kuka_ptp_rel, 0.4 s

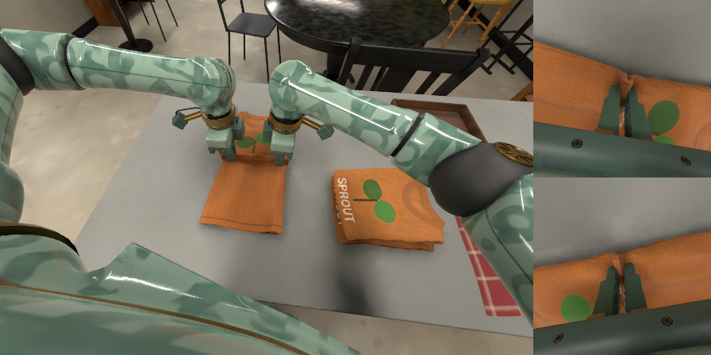R joints 89 -10 -86 65 111 -107 3, 489 123 29, -2 4 -100, -96 -27 1, 8. L joints 101 57 -103 118 109 -89 15, 453 243 27, 2 -4 -100, 96 28 1, 8. Torso joints 236. Base. Camera 175 27 456, 49 21 -84, 39 -92 0

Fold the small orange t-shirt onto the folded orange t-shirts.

R: PTP_REL {A1 3.31, A2 0.33, A3 1.13, A4 1.49, A5 4.20, A6 -2.93, A7 2.46}
R: GRIP(7.4)
L: PTP_REL {A1 4.04, A2 0.77, A3 0.97, A4 1.16, A5 5.41, A6 -3.72, A7 1.14}
